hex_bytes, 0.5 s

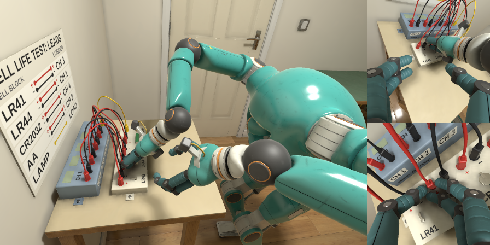R -142 473 461, -65 76 2, 33 26 91, 4, tips 0 -11 144, 12 18 147, -12 3 143. L -7 352 346, -67 57 47, 32 -35 88, 54, tips 0 36 145, 12 -35 147, -12 -35 147. Base. Camera 526, 5 55 83, 100 -8 0

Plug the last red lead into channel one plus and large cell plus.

8208483FB800800800DCE8007CA8098007D280080084C81580080080080080080090D800800800800800800800800800800800800
